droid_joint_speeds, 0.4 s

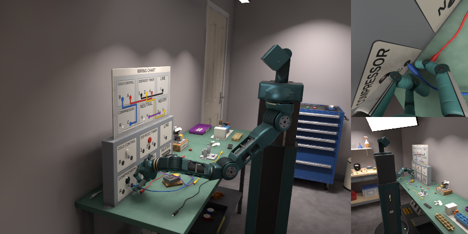R joints 50 43 65 -56 -48 -126, 416 -597 905, 1 -63 -78, -1 78 -63, 34, tips 0 30 107, 20 12 152, -20 11 150. Torso joints 588. Base. Camera 1464 16 1504, -91 -36 -21, -37 93 3

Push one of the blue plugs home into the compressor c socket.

[-0.03, -0.06, 0.12, 0.02, -0.06, -0.04, 0.78, 0.000, 0.000, 0.000, 0.000, 0.000, 0.000, 0.000, 0.000, 0.000, 0.000, 0.000, 0.000, 0.000]
